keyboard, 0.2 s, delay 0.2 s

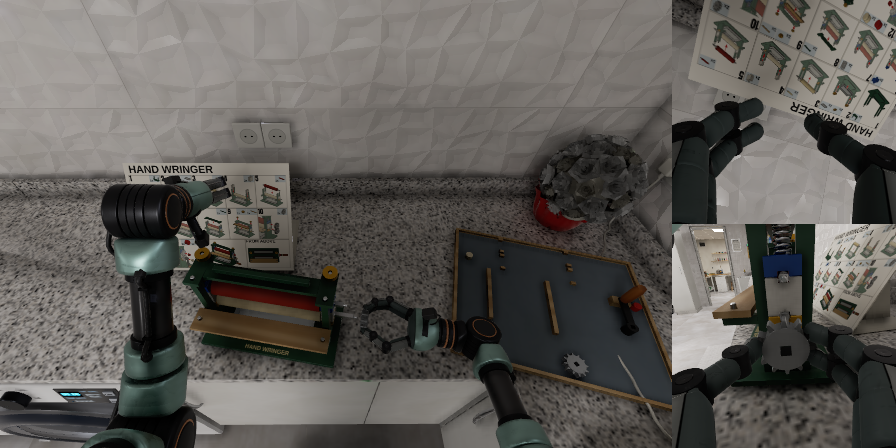R 71 655 291, -98 0 18, 18 0 98, 32, tips 0 -25 145, 12 24 146, -12 25 146. L -263 434 458, -8 62 78, -94 22 -27, 34, tips 0 26 145, 12 -25 147, -12 -25 147. Base. Head 0 49. Camera 757, 0 75 66, 100 0 0

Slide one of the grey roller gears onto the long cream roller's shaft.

R> x15
